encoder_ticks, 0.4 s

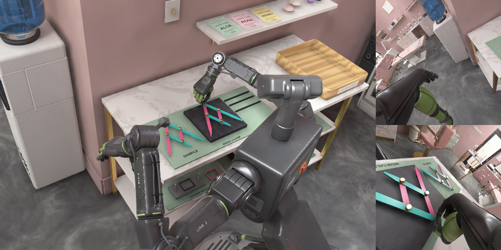R joints 56 45 -41 60 95 -91 -81, 527 -331 50, 1 0 -100, 6 100 0, 0, tips 18 39 106, 20 52 107, 6 44 74, -10 40 66, -21 39 60. L joints 6 95 38 121 97 -94 34, 345 373 356, 0 0 -100, -100 0 0, 96, tips 15 12 123, 21 -106 124, 4 -106 125, -13 -107 122, -28 -104 102. Torso joints 363. Base. Camera -252 913 1289, 41 -60 -69, -78 -62 7
2680,2560,1586,2735,3124,1007,1124,0,18,39,106,20,52,107,6,44,74,-10,40,66,-21,39,60,2118,3125,2484,3425,3155,976,2435,96,15,12,123,21,-106,124,4,-106,125,-13,-107,122,-28,-104,102,363,0,0,2048

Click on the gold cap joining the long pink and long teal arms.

2665,2550,1584,2715,3117,1022,1102,0,18,48,102,21,44,103,6,44,72,-10,40,64,-21,40,58,2115,3129,2482,3424,3156,980,2435,96,15,12,123,21,-106,124,4,-106,125,-13,-107,122,-28,-104,102,363,0,0,2048
